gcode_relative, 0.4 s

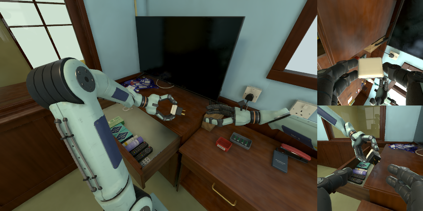R 584 235 363, -35 90 -25, 94 33 -12, 80, tips 0 -52 176, 15 50 178, -15 50 178. L 517 427 331, 78 -45 -45, 57 19 80, 54, tips 0 39 176, 15 -37 178, -15 -37 178. Camera 32 62 790, 57 58 -58, 71 -71 0

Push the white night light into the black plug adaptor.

T1 G91 G1 X0.0 Y-0.1 Z0.0 A0.0 B0.0 C0.0 S79.8
T2 G91 G1 X4.3 Y1.0 Z-10.2 A-10.7 B8.4 C8.6 S38.9
